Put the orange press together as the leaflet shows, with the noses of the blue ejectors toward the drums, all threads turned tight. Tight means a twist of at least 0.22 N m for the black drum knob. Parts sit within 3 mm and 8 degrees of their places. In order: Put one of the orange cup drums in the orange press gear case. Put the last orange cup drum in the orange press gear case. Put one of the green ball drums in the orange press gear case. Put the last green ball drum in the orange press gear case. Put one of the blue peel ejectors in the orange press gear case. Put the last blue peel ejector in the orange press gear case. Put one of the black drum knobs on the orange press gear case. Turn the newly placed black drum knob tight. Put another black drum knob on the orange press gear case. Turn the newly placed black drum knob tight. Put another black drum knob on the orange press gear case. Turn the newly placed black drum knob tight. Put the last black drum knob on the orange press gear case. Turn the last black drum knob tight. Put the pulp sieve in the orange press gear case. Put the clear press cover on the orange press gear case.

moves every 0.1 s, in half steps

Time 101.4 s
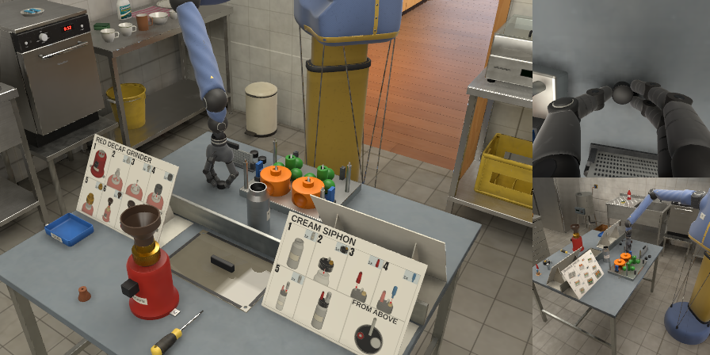C533 R450794696500600500408500540029t500474677i515525678m485526678e419632770

Rt500501500i500499500m500499500
Rt500509497i500494498m500493498
Rt500518494i500489496m500487496
hold
R502494502i500488496m500487496
R502474502500498500500m500486496
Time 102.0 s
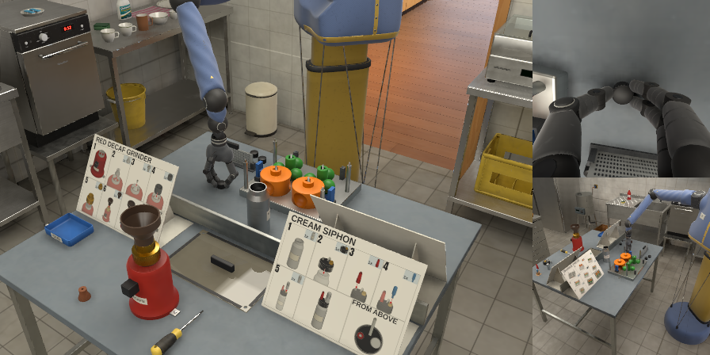C533 R450794696500600500408500540025t500476676i515522678m485525678e419632770

R502448502500496500500
R502416502500492500500
R504394503500486500500t500516494i500487496m500486495
R510378501500482500500t500518493i500486495m500484494
R520374498502480500500t500521492i500484494m500482494
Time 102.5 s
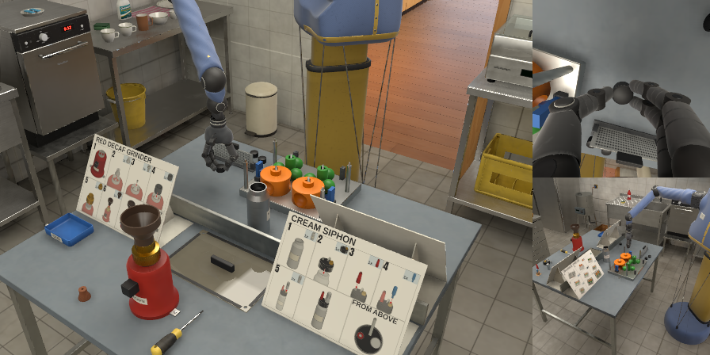C533 R450771696500600499405501531025t500476676i515522678m485524678e413624780

R543380493502480502500t500522491i500484494
R571392487502480502500e506474483
R597416482502480502500
R616442480502480502500
R629468480504480500500
